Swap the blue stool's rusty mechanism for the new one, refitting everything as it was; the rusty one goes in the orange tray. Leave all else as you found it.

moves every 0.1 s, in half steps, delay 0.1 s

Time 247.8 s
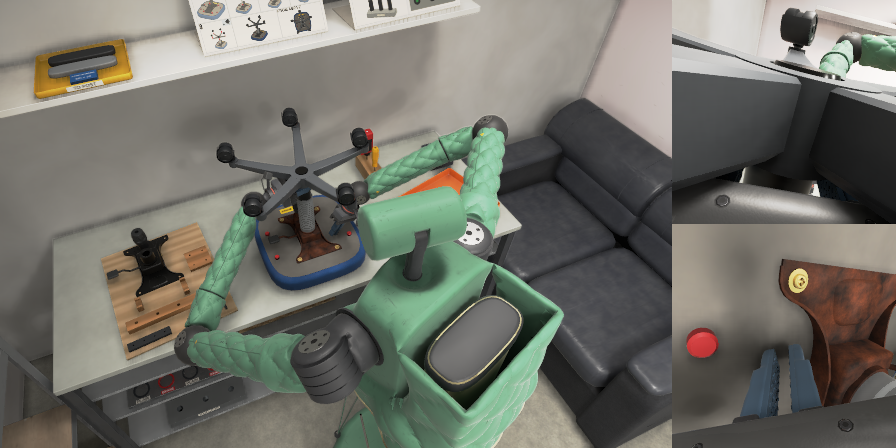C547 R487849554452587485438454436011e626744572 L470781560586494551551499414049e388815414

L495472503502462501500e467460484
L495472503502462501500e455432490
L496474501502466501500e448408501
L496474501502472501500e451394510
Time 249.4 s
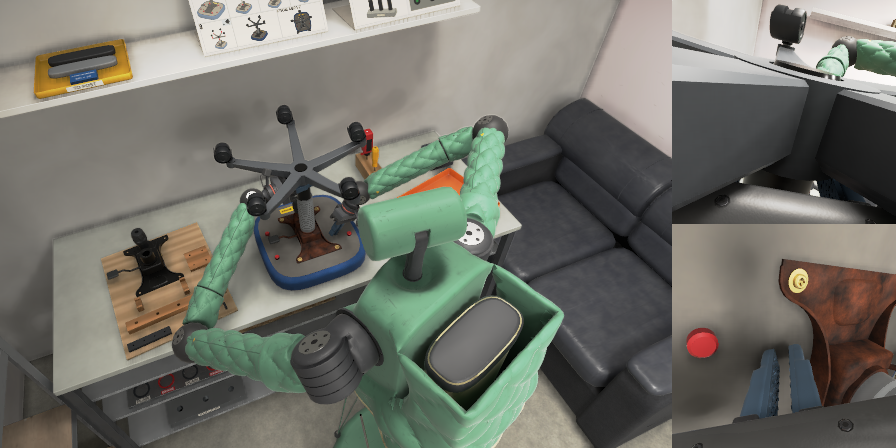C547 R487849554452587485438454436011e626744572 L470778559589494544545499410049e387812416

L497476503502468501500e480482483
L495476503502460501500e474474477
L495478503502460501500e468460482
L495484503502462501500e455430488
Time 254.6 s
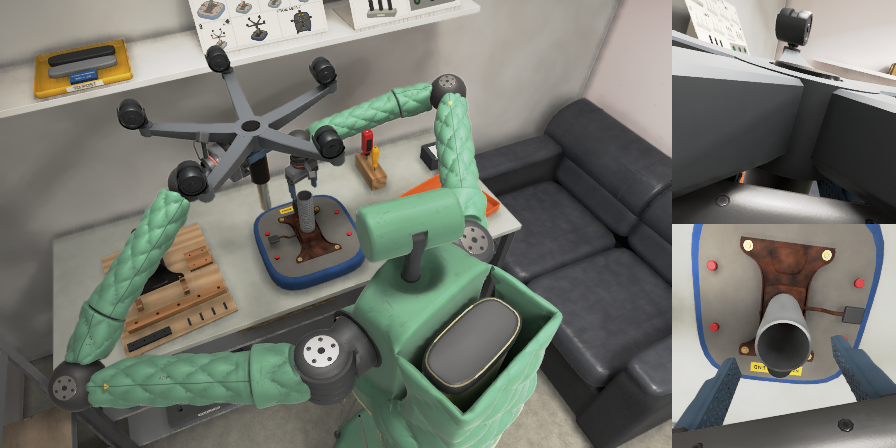C547 R463792555500600500426500433083e586706574 L450678484577494564564500423049e355744355

L445412447e500516494
L446410446e501514504
L451416449e500512508
L458426453e500516521
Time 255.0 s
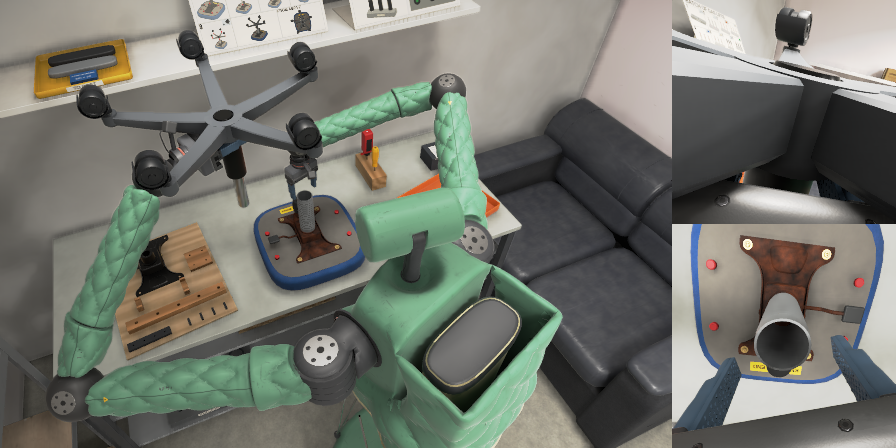C547 R463792555500600500426500433083e585706574 L438662472577494564564500423049e355746350

L470442468e499512523
L480456483e499502516
L491474495e499504516
Le499502516
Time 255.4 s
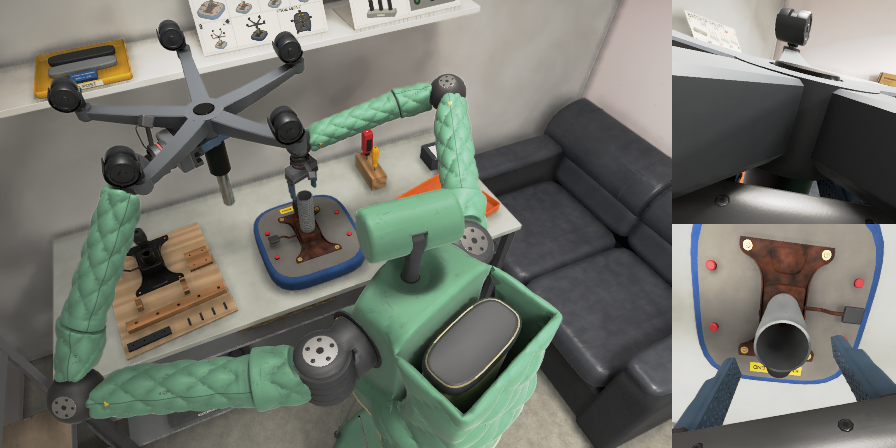C547 R463792555500600500426500433083e586706574 L433654465577493564564500423049e355747350

L501488503500500500500
hold
hold
hold
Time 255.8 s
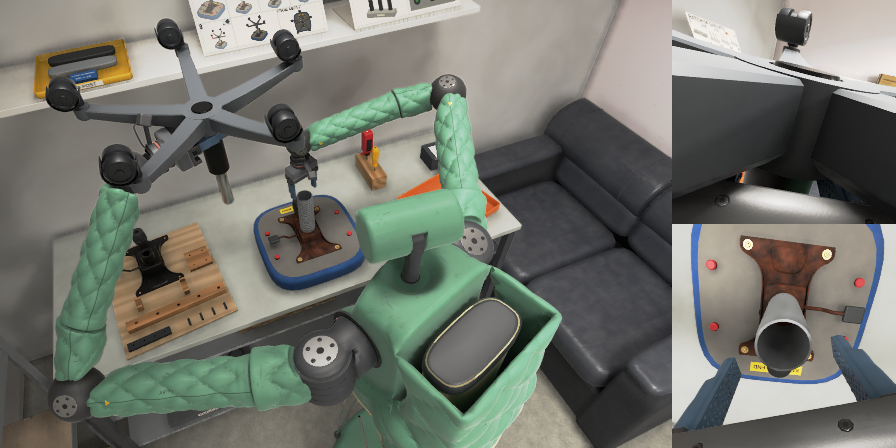C547 R463792555500600500426500433083e586706574 L432653465577493564564500423049e355747351

hold
R506498500
hold
hold
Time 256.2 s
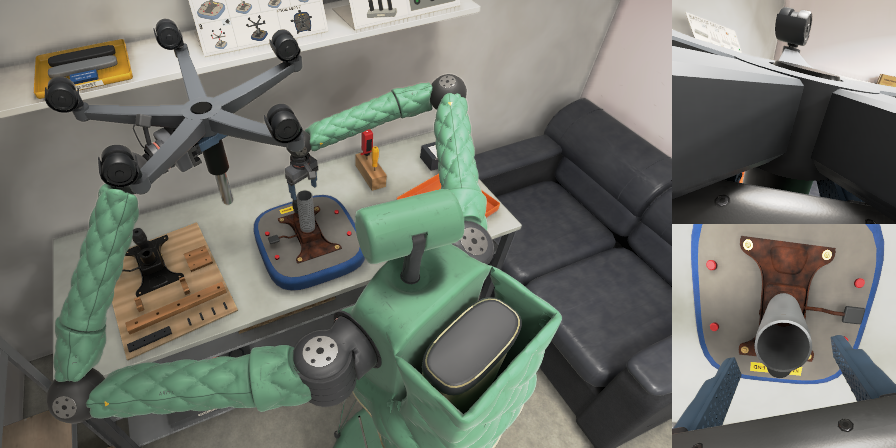C547 R463792555500600500426500433083e586706574 L432653465577493564564500423049e355747350

hold
hold
R504508499
R504522499500500500496
R504540499
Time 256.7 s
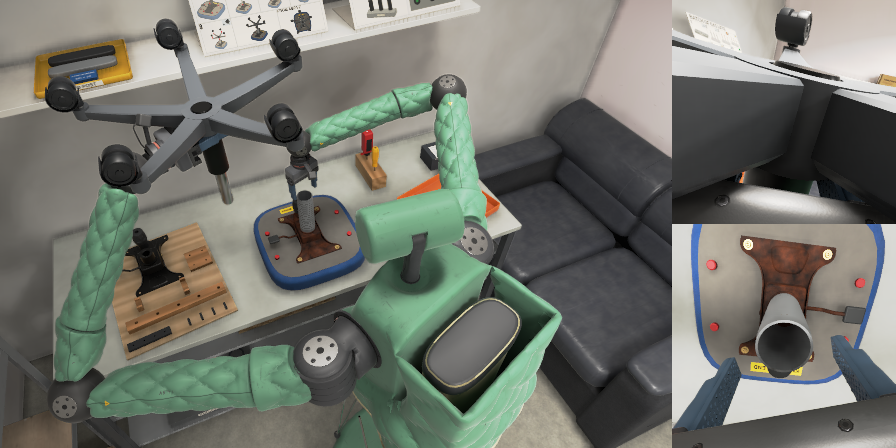C547 R463793555500600500426500433083e586707574 L432653465577493564564500423049e355747350

R503552499500500500493
R503556499e474526509
R504554499e472526508
R504540499e479520506
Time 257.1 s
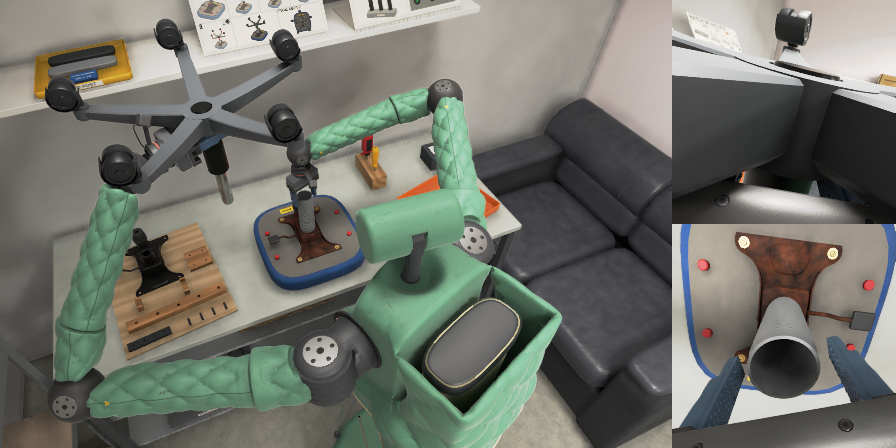C547 R463804555500600500426500433076e584711576 L432653465577493564564500423049e355747350

R504528499
R503512499
hold
hold
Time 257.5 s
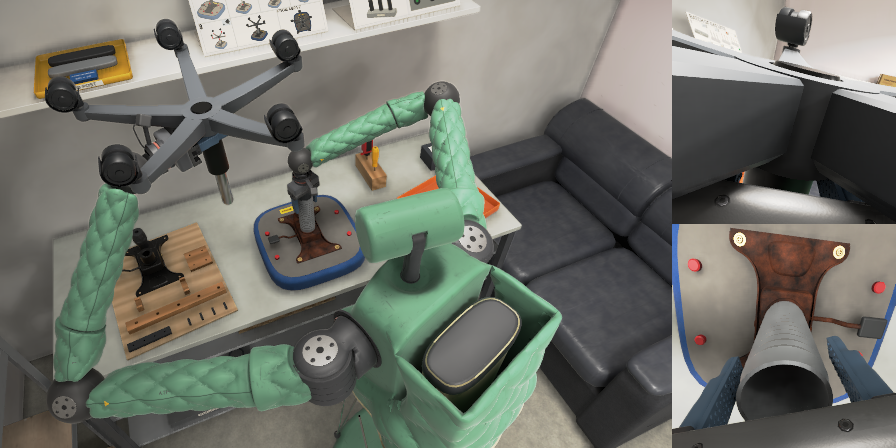C547 R463811555500600500426500433076e582714576 L432653465577493564564500423049e355747350

R504496499500500500479
hold
hold
hold
hold
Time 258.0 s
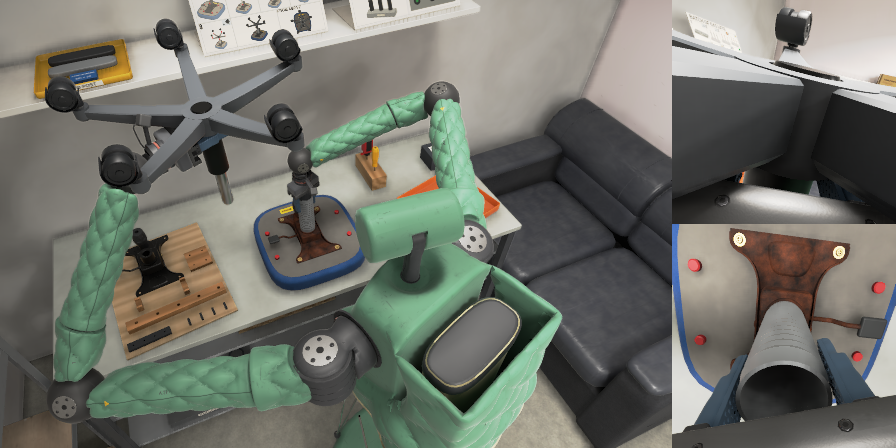C547 R463811555501600500426500433059e582714576 L432653465577493564564500423049e355747350

hold
R504478499499500502496
R504452501
R503418505
R503396518e503462490
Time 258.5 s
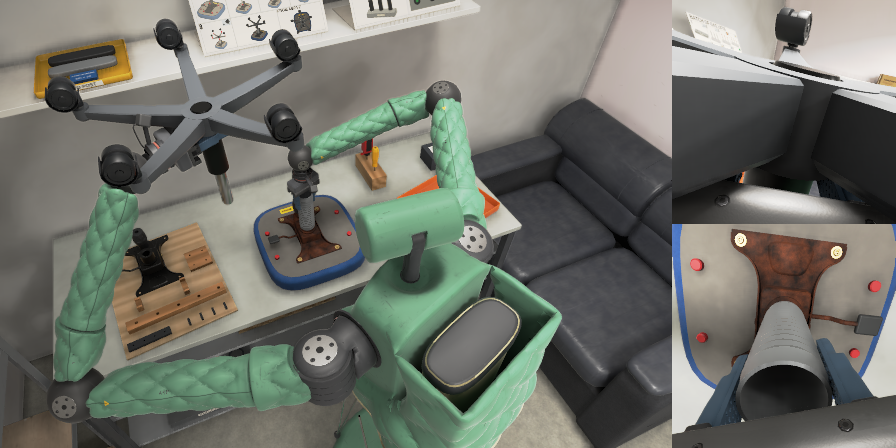C547 R463806556500600499426499433059e584712576 L432653465577493564564500423049e355747350

R502392549
R500402582
R497420610
R498442623e481498500
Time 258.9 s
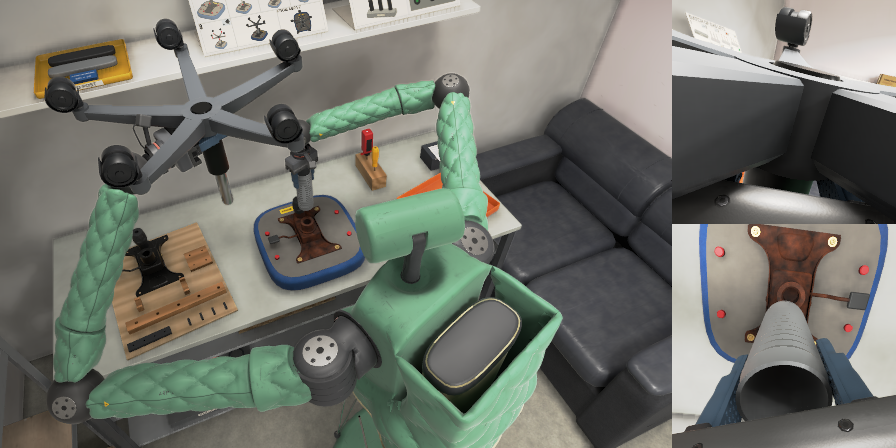C547 R463785565500600499426499433059e588705574 L432653465576493564564500423049e355747350

R498468627e474504502
R498484635e465514506
R498506634e455524509
R498522627
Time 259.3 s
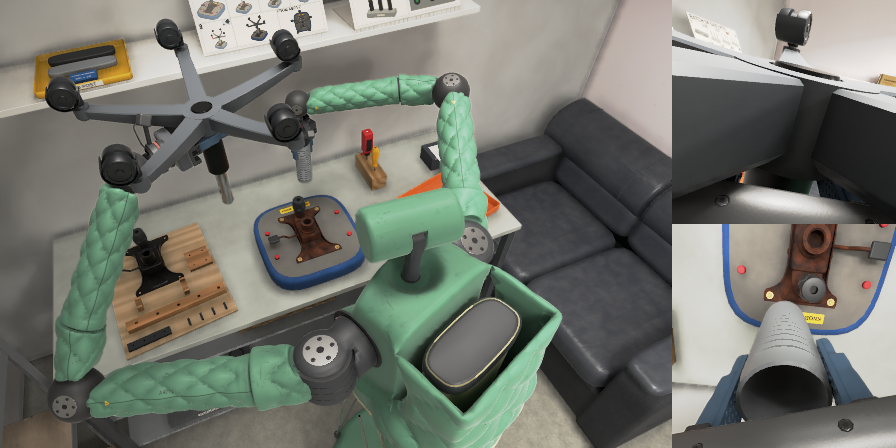C547 R462777593500600499426499433059e587705574 L432653466577493564564500423049e355747350

R497550616
R500578602
R500602580e440560513 L504488499
R501620565e440566511
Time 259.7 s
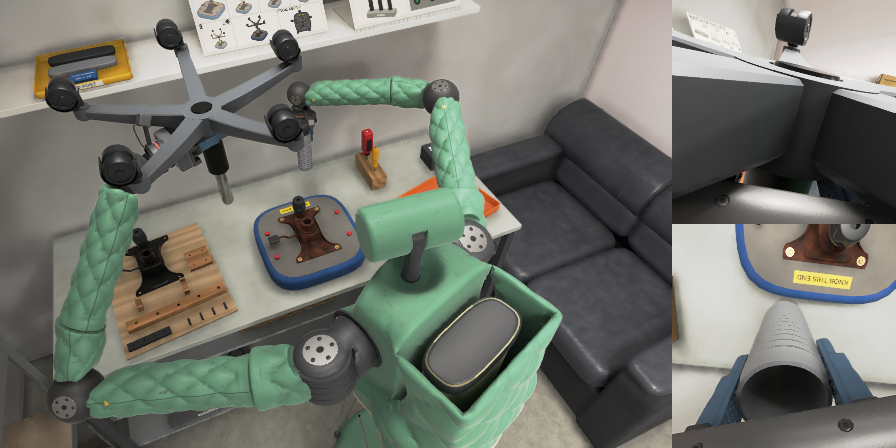C547 R461787618500600499426499433059e581713576 L432653465577493564564500423049e355747350

R500628554e436572510
R500624548
R501608538
R502590528
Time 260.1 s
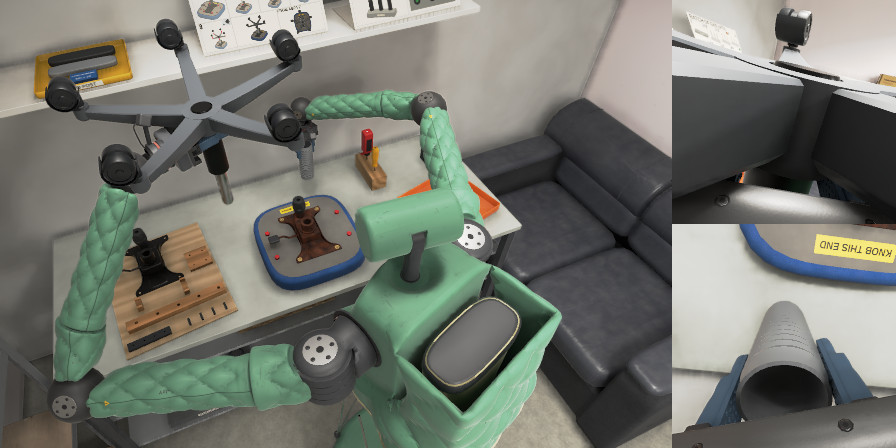C547 R460813631500600499426499433059e573725578 L432653465577493564564500423049e355747350

R504566516
R502542507
R503530503
R502530501
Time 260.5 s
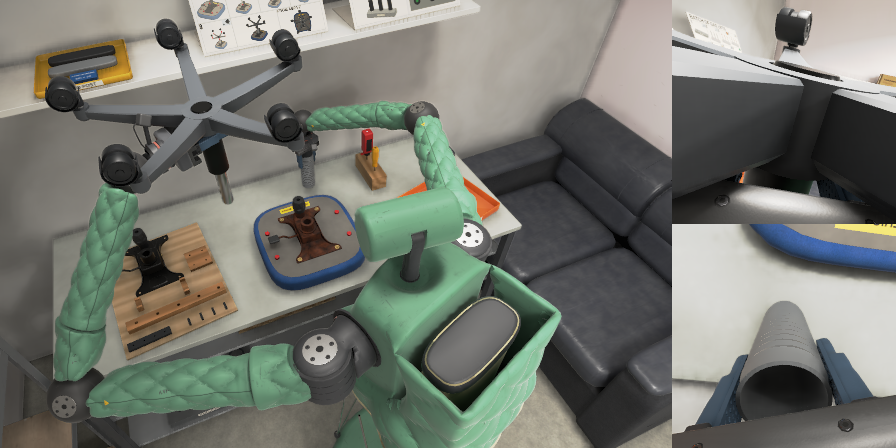C547 R460828636500600499426499433059e569734579 L432653465577493564564500423049e355747350

R502526501e463526497
R503528499e461528498
R504528499e465530498
R504526499
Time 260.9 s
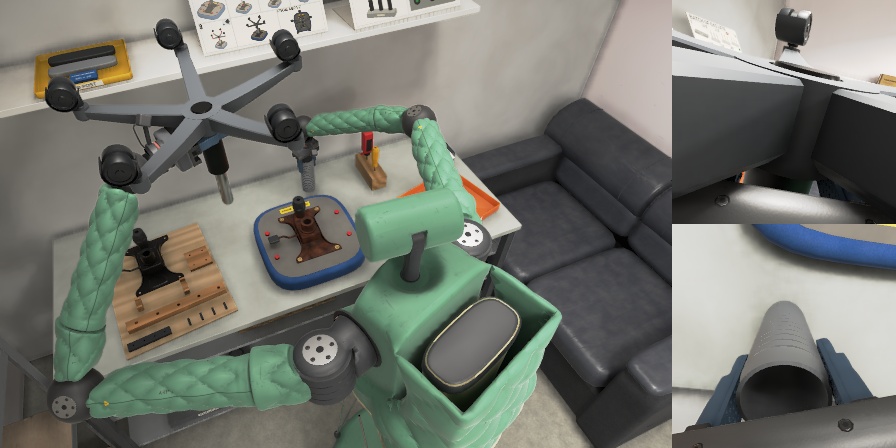C547 R460835636500600499426499433059e567737579 L432653465576493564564500423049e355747350

R504512499
hold
hold
hold
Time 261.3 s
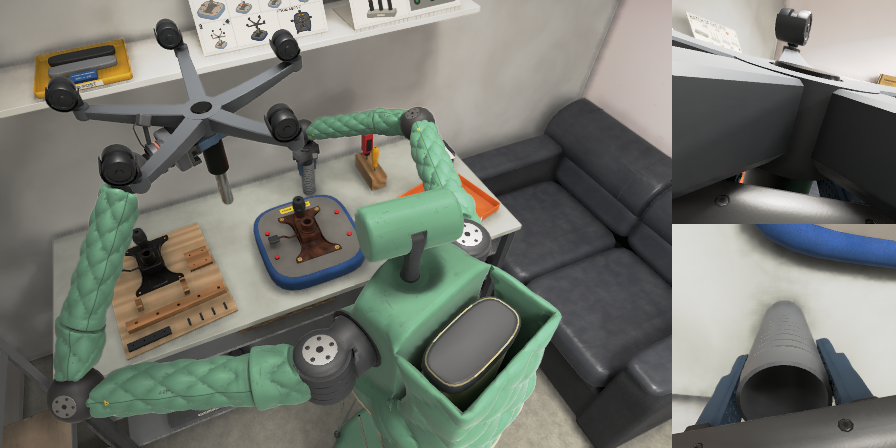C547 R460839636500600500426500433059e566738579 L432653465577493564564500423049e355747350

R503498499500500500523
hold
hold
hold
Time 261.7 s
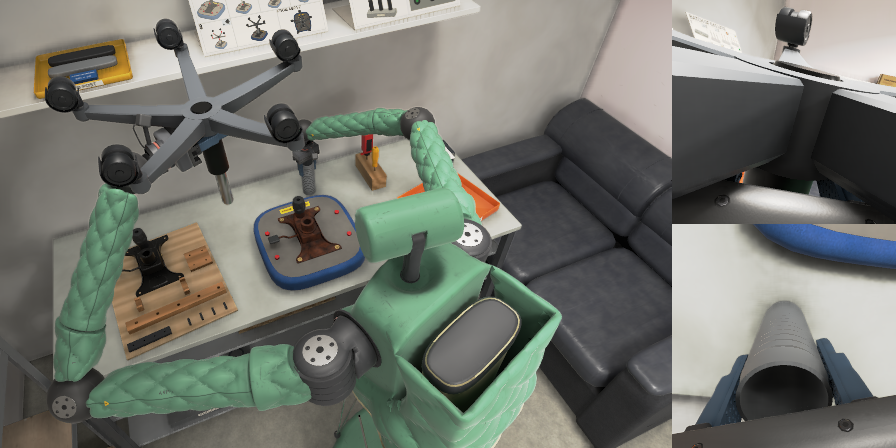C547 R460839636500600500426500433059e566739579 L432653465577493564564500423049e355747350

hold
hold
hold
hold
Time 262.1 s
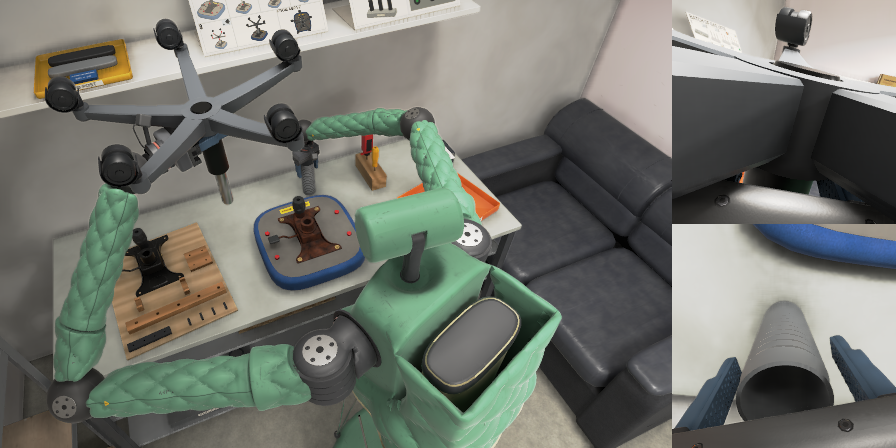C547 R460840636500600500426500433082e566739579 L432653465577493564564500423049e355747350

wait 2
R503492499
R503480499
R504462499
R504436499
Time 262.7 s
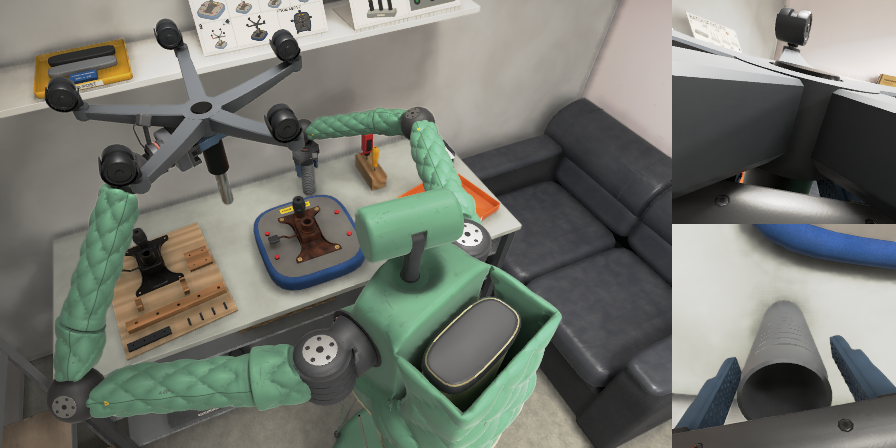C547 R460838636500600499426500433082e566738579 L432653465577493564564500423049e355747350

R510418503
R533414514500504500500
R557420526500510500500e516474501
R575426536500514500500
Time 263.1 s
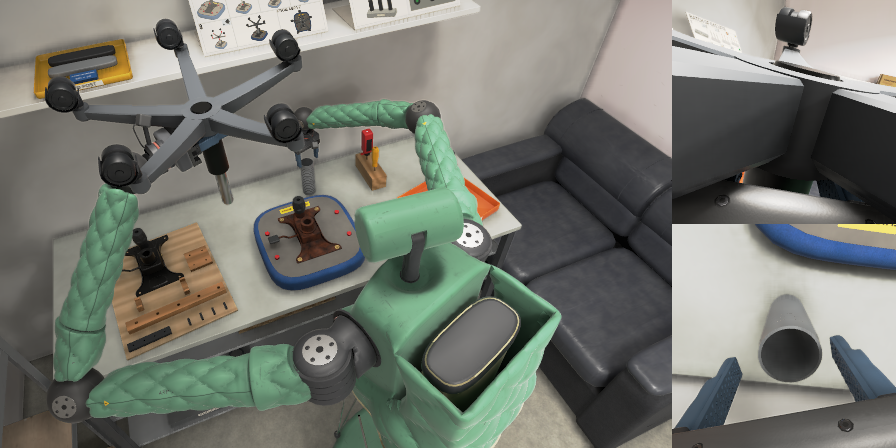C547 R462823638500600500425500434082e571731579 L432653465577493564564500423049e355747350

R582434540500514500500
R588440542500514500500
R588444542500514500500
R591454543500514500500e530494499
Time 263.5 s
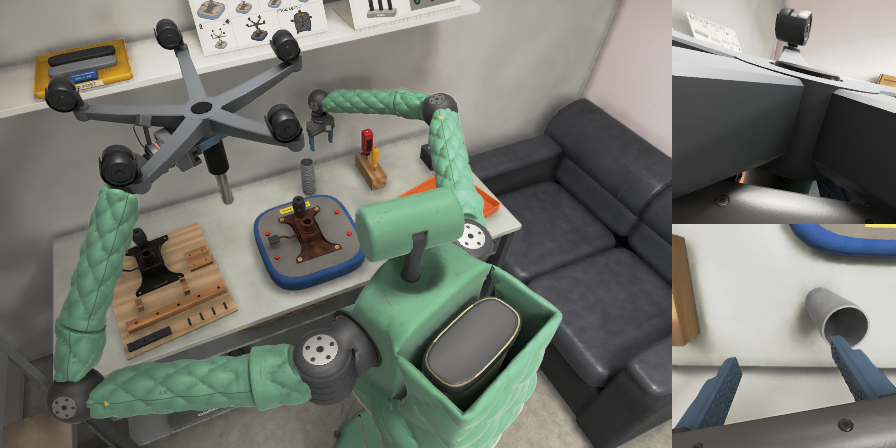C547 R476811645500600500420500440082e585725578 L432653465576493564564500423049e356747350

R595462546500514500500e525498499
R598472547500516500500e525504499
R597486547500516500500e521514500
R597498547500514500500e516518501
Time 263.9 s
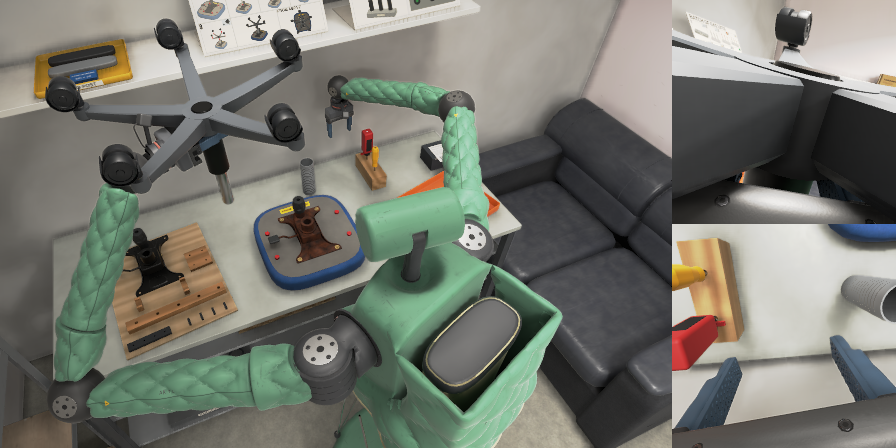C547 R498802656500600500413500451082e597723577 L432653465576493564564500423049e355747350

R598508547501514498500e515522500
R589512542501512498500e506520502
R579512537500510500500e499516502
R556508523500508500500e491514503
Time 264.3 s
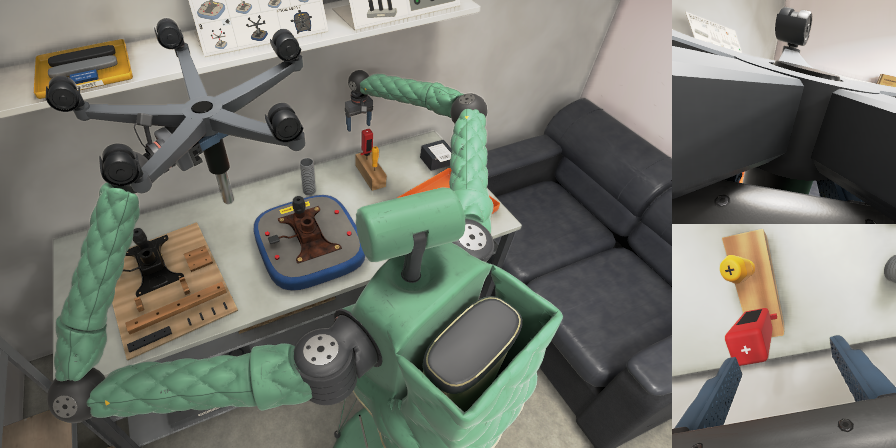C547 R518804667500600500408500460082e607725576 L432653466576493564564500423049e355747350

R540504514500506500500
R518498503
R506496500
hold
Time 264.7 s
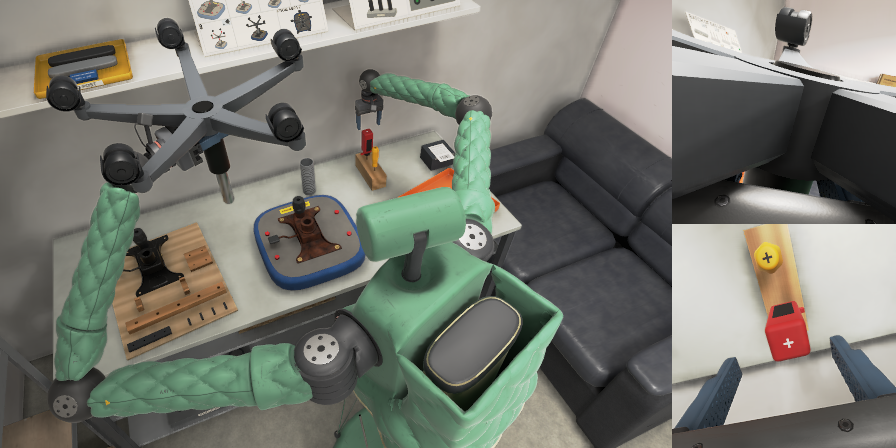C547 R527806671499600499407499464082e610727575 L432653466577493564564500423049e355747350

R499496496
hold
hold
R501494496
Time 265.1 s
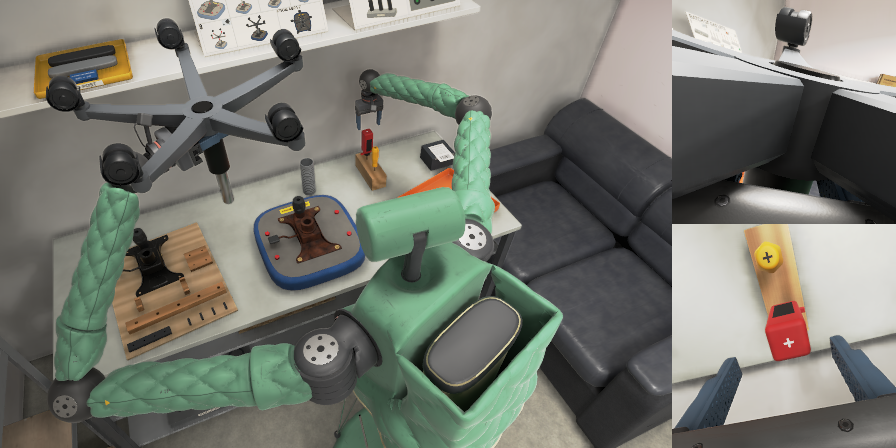C547 R527806671500600499407499464082e610727575 L432653466577493564564500423049e355747350

R497492495
hold
hold
R501496496
hold
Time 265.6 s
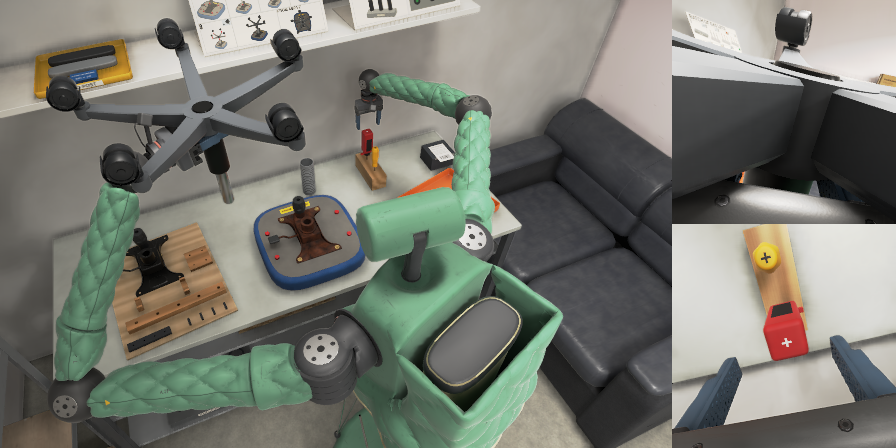C547 R526805671500600499407499464082e610726575 L432653466577493564564500423049e355747350

R501502496500500500495
R501516496
R502536494501500498489
R500556494
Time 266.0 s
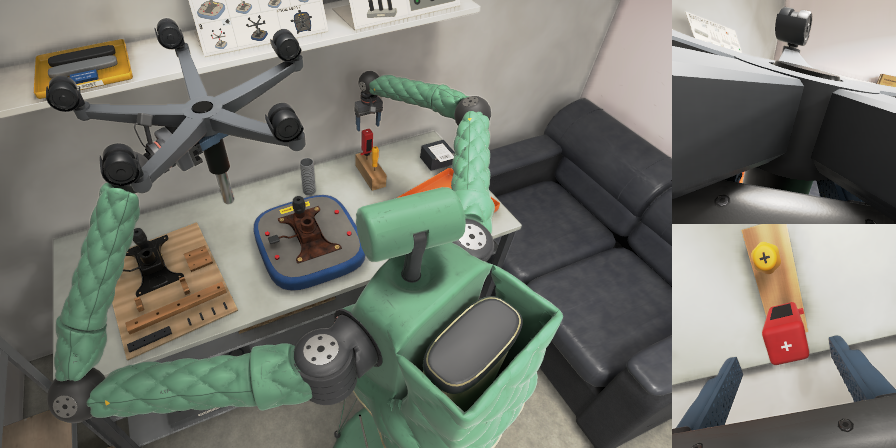C547 R526808670500600499407500464071e609727575 L432653466577493564564500423049e355747350

R498570493502500501494
R500572494
R499564496500498500500
R499548496e458526508
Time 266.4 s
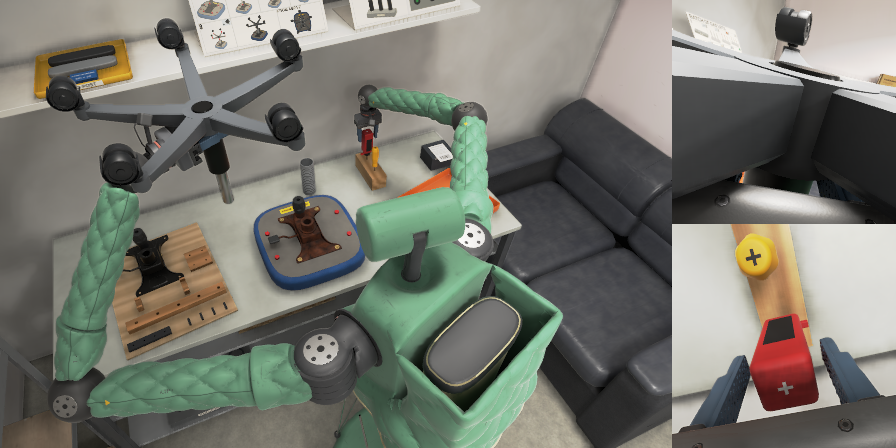C547 R526824670500600500407500464065e608733576 L432653466577493564564500423049e355747350

R500532494
R501510496502500501500
R501498496502500501497
hold
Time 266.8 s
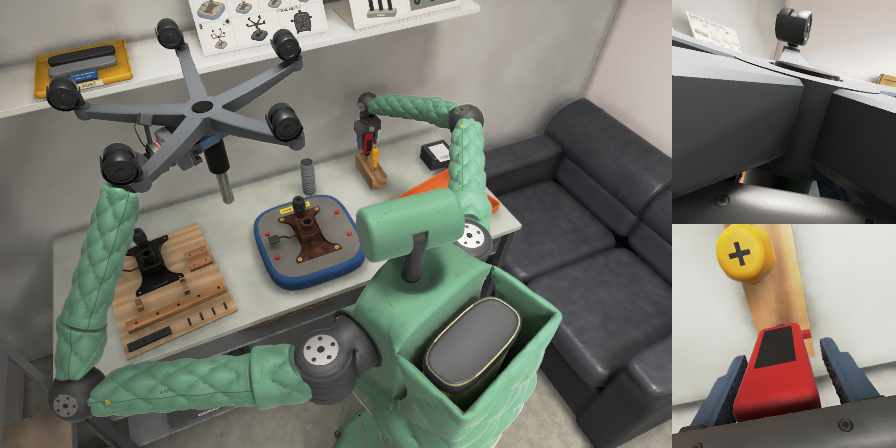C547 R526831670500600500407500463065e606736577 L432653466577493564564500423049e355747350

R503494497500500500460
R501494496500500500460
R501496496500500500460
R501496498500500500490
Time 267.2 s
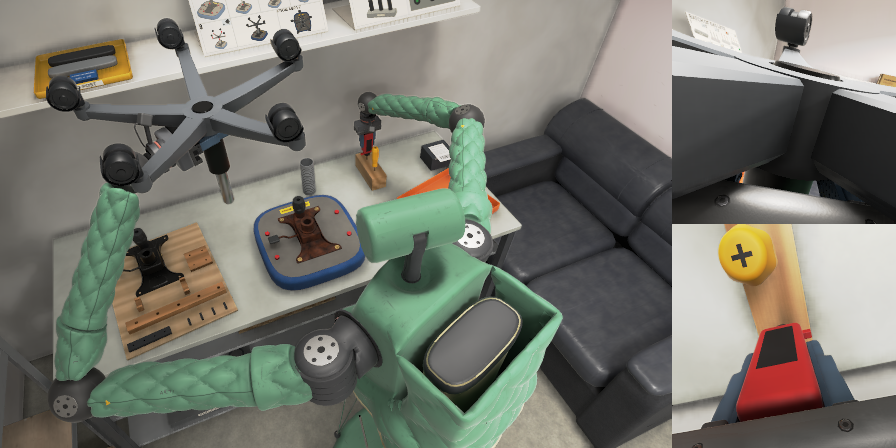C547 R526830670500600500407500463042e606736577 L432653466577493564564500423049e355747350

R501496496500500500490
R501496496500500500490
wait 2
R501490496
R501476496
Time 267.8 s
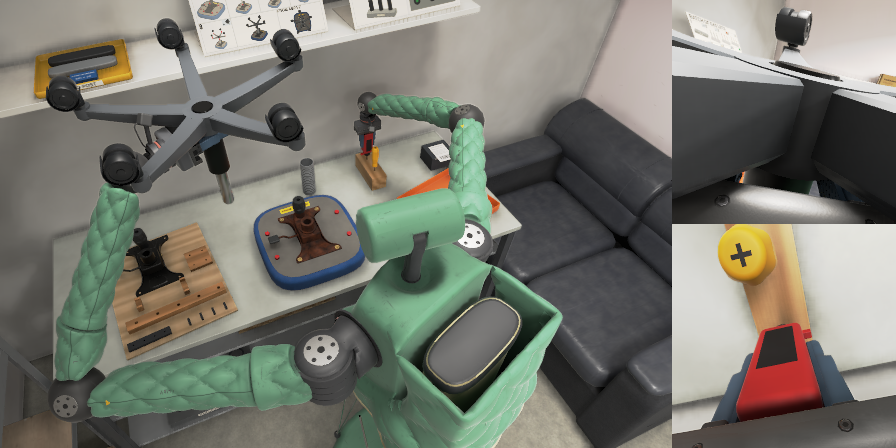C547 R526830670500600500407500463042e606736577 L432653466577493564564500423049e355747350

R501456498
R501440496
R501432496
R501426496
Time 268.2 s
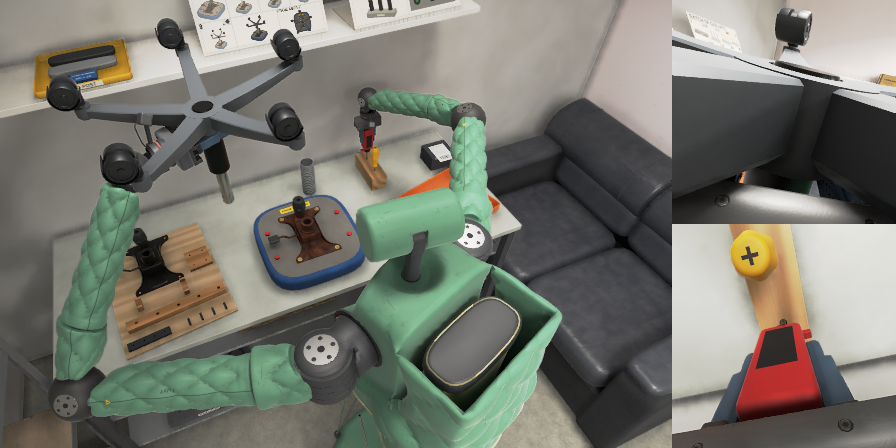C547 R526824670500600500407500463042e608733576 L432653466577493564564500423049e355747350

R501432496
R501446496e476484503
R501466498
R499480497
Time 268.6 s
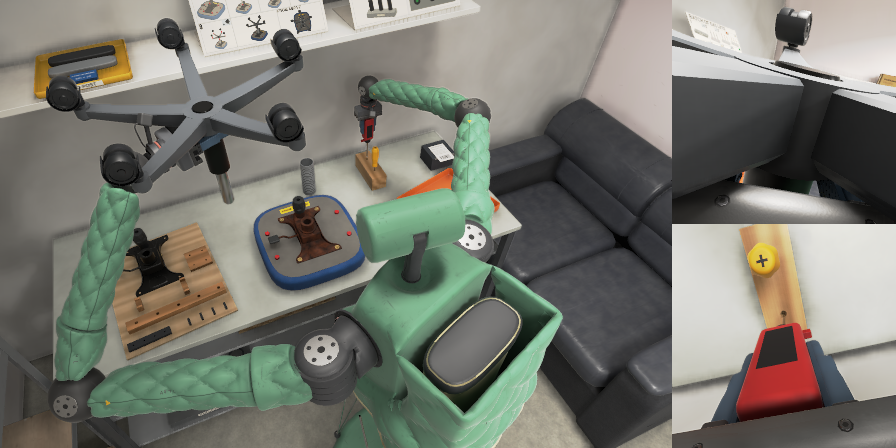C547 R526811670500600500407500463042e610729575 L432653466576493564564500423049e355747350

hold
hold
hold
R489492480500498500500
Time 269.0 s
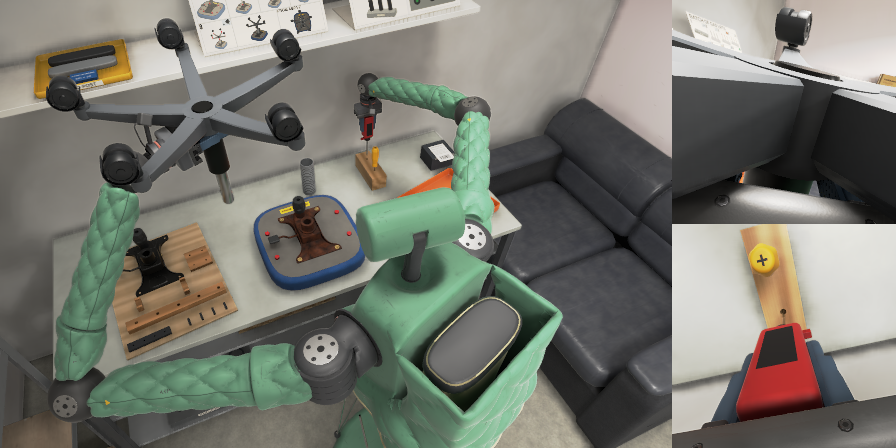C547 R526809670500600500407500463042e609728575 L432653466577493564564500423049e355747350

R475492459500494500500
R456490434502488501500
R441488413500484500500e482490503
R429486398500482500500e475488505
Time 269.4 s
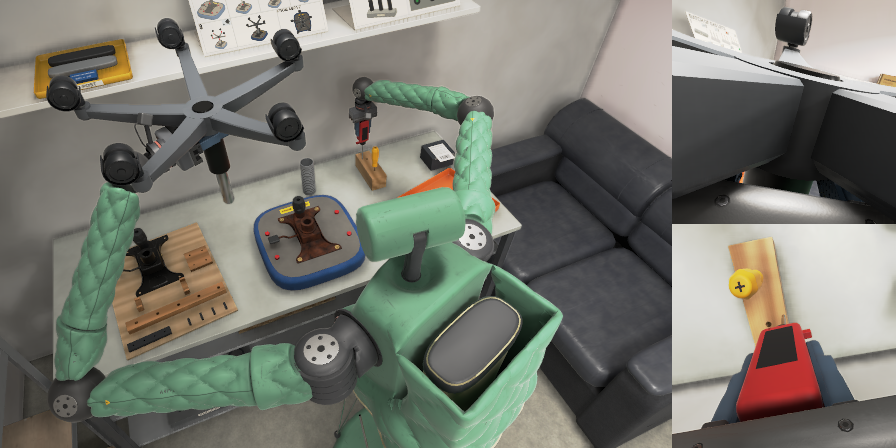C547 R519809660500600500410500457042e611727575 L432653466577493564564500423049e355747350

R422484392500480500500e471490506
R420486387499480502500e467490506
R419486389497480501500
R421486390498480499500
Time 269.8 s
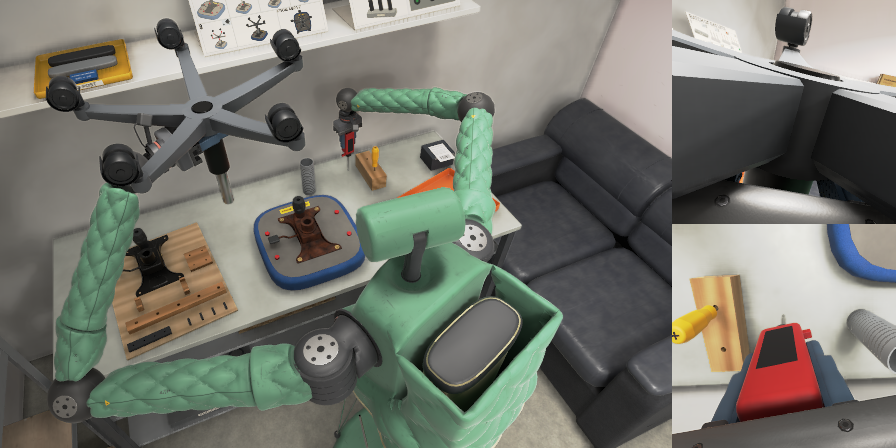C547 R502807637500600501417500445042e611723574 L432653466577493564564500423049e355747350

R420488387500480500500e445492510
R420488387500480500500e441488509
R422486388499480502500e434486509
R420486387497480501500e428490509
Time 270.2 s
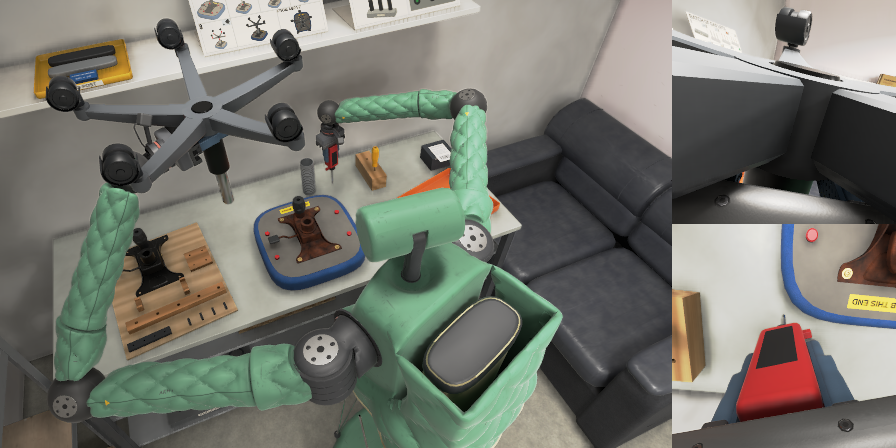C547 R485805614500600501426501433042e605720575 L432653466577493564564500423049e355747350

R424488393498480499500e422494509
R426496395500480500500e418496508
R434508408500484500500e420500507
R459530441499490502500e439514506
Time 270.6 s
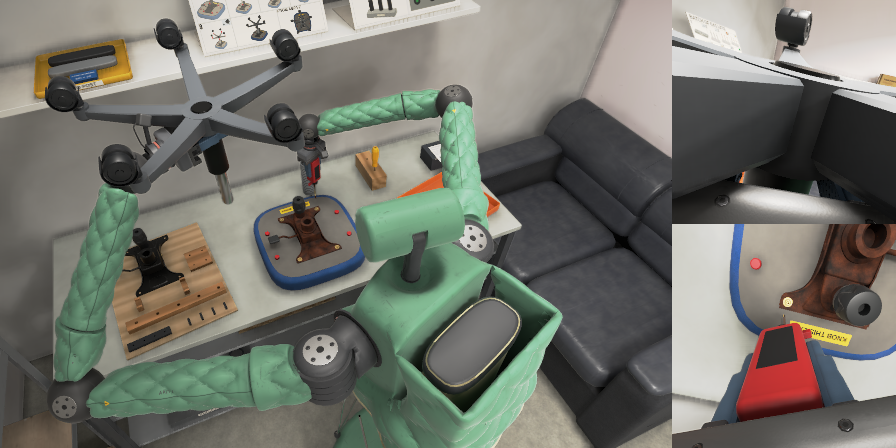C547 R468804592500600500437501423042e593717576 L432653465577493564564500423049e355747350

R486544477499496502500e458522506
R499534491
R497512491
R496498486
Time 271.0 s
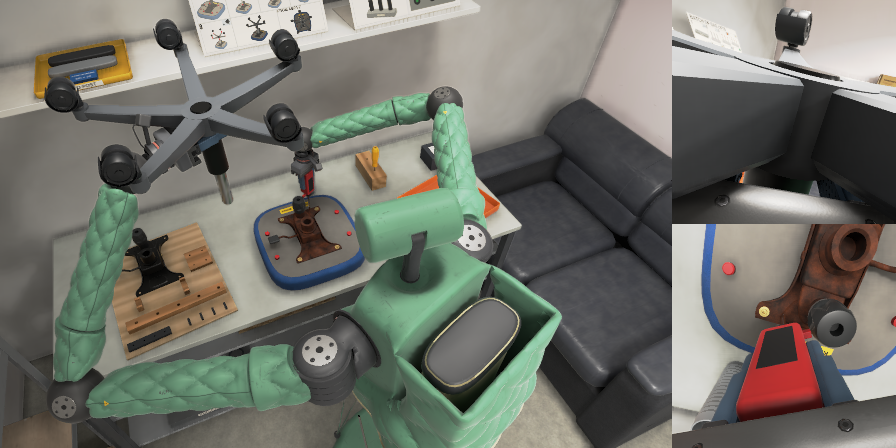C547 R463812586500600500439500421042e586719577 L432653465576493564564500423049e355747350

R494494486
R495494488
hold
hold
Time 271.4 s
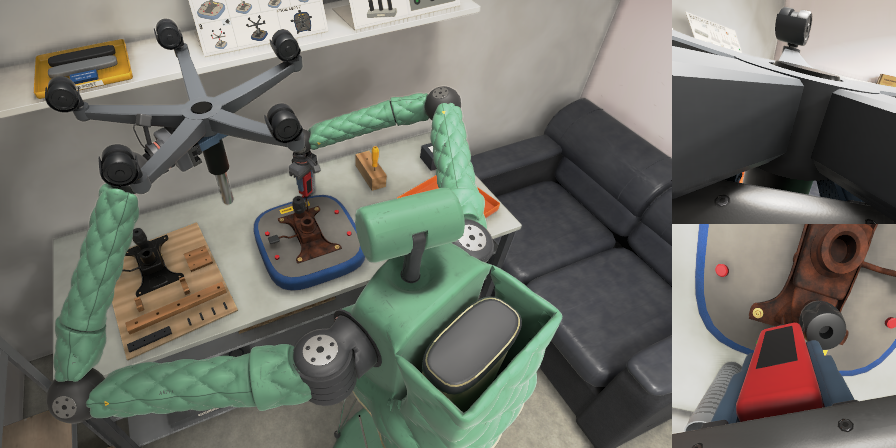C547 R462812584500600500439500421042e584719577 L432653465577493564564500423049e355747350

hold
hold
hold
R504496499
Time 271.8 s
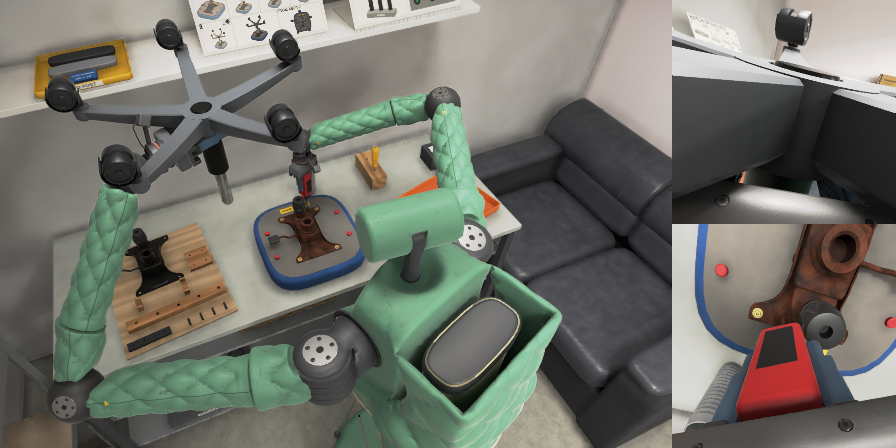C547 R462812584500600500439500421042e584719577 L432653465576493564564500423049e355747350

R506498502
R508498502
hold
hold
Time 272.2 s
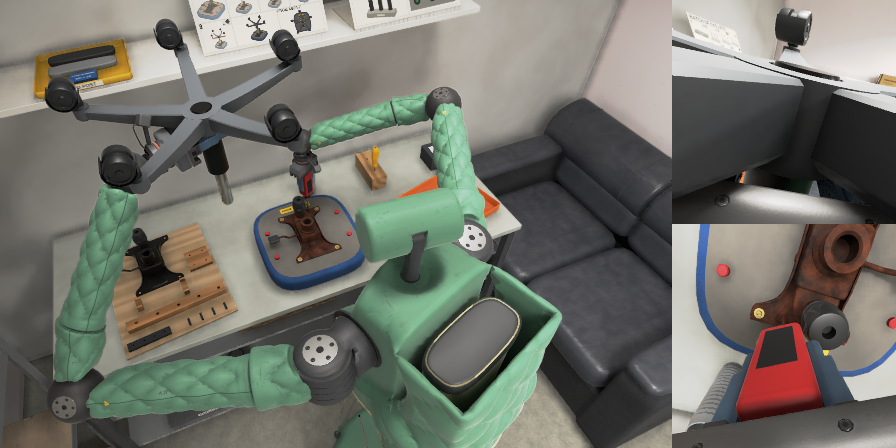C547 R462812584500600500439500421042e585719577 L432653465577493564564500423049e355747350

hold
R512490508
R520486517
R529490522
R535498523
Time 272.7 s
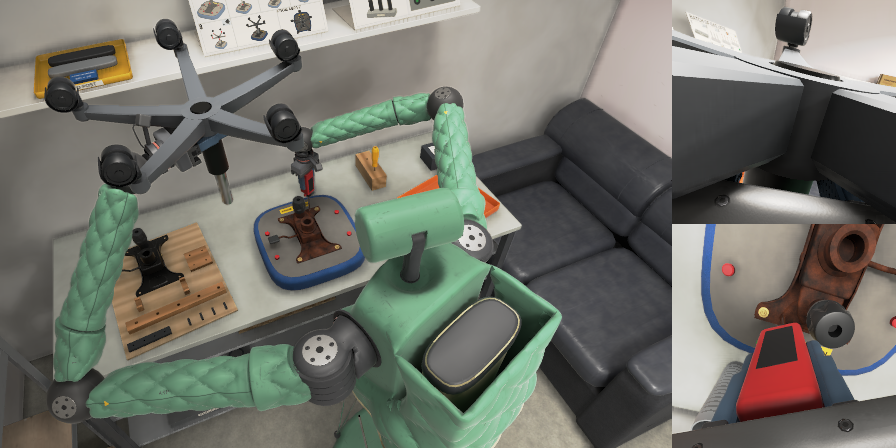C547 R464811586500600500439500421042e587719577 L432653465577493564564500423049e355747350

R533502521
R528504517
R518510510
R510514503
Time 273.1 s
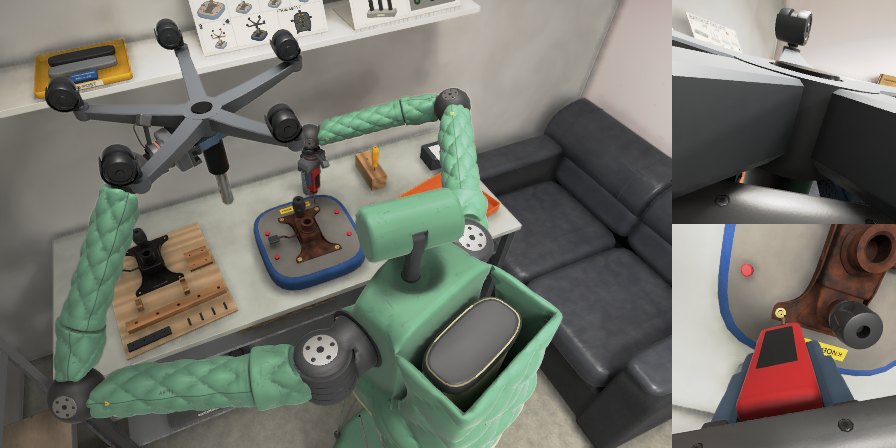C547 R470812590500600500439500421042e592721577 L432653465576493564564500423049e355747350

R503516499e476506503
R503516499
R504516499
hold
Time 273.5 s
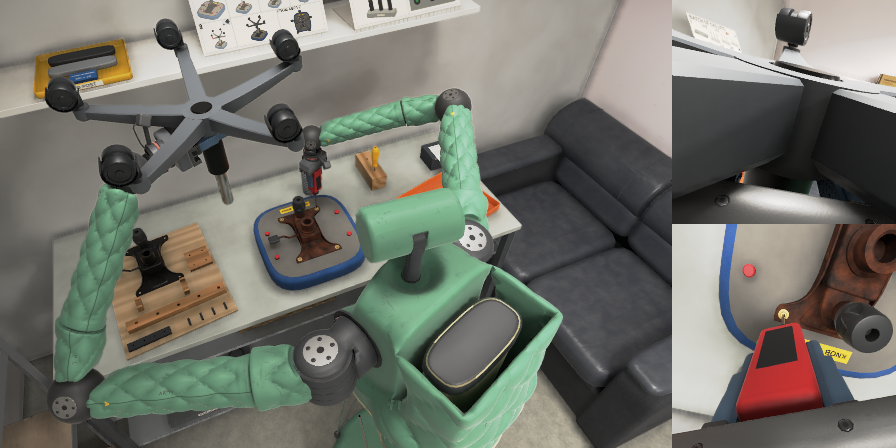C547 R471814591499600500439500421042e592721577 L432653465577493564564500423049e355747350

hold
hold
hold
hold
